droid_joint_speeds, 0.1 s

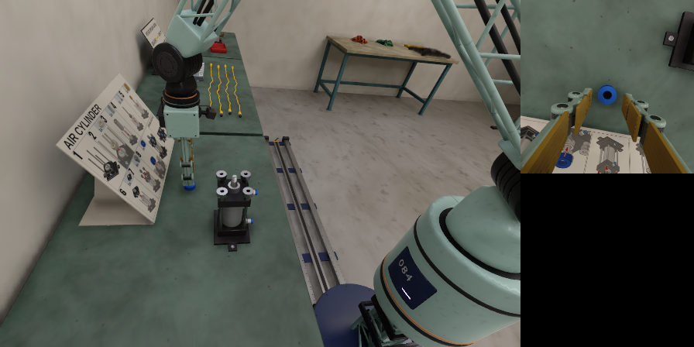R joints 27 46 100 0 34 151, 736 -362 905, -1 0 -100, -4 100 0, 56. Torso joints 157. Camera 660 254 1433, -19 -74 -64, -98 14 12

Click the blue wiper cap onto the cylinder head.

[0.00, 0.01, -0.01, 0.00, 0.01, 0.00, 0.68, 0.000]
